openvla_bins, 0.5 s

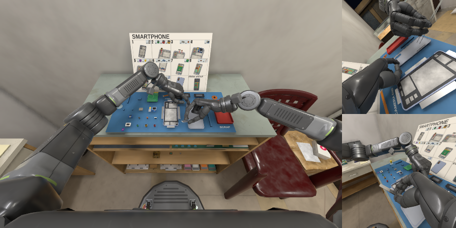R 75 24 503, -61 73 31, -62 -68 39, 3, tips 15 38 124, 24 55 125, 7 56 126, -10 43 56, -22 41 51. L 35 -58 649, 16 61 77, -98 3 18, 0, tips 32 -78 94, 29 -110 121, 5 -40 64, -10 -37 59, -22 -37 55. Base. Head 0 50. Camera 494, 0 -61 -79

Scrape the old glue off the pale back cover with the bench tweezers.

174 114 151 199 108 47 0 128 128 128 128 128 128 128 128 128 128 128 128 128 128 128 128 128 128 128 128 128 0 128 128 128 128 128 128 128 128 128 128 128 128 128 128 128 128 128 128 128 128
